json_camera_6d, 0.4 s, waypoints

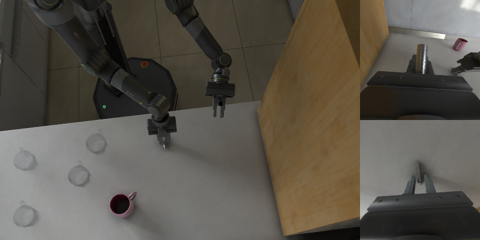R -63 86 1414, 7 66 74, 99 -11 0, 24. L 148 -22 1324, -7 99 -14, -100 -8 -3, 17. Camera 1359, -4 -38 -93
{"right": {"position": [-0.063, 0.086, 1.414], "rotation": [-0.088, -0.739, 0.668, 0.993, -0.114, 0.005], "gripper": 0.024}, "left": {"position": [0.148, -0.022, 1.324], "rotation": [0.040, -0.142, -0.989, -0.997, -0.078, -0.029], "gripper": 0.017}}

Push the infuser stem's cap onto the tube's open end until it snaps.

{"right": {"position": [-0.063, 0.087, 1.417], "rotation": [-0.088, -0.739, 0.668, 0.993, -0.114, 0.005], "gripper": 0.024}, "left": {"position": [0.148, -0.022, 1.324], "rotation": [0.040, -0.142, -0.989, -0.997, -0.078, -0.029], "gripper": 0.000}}
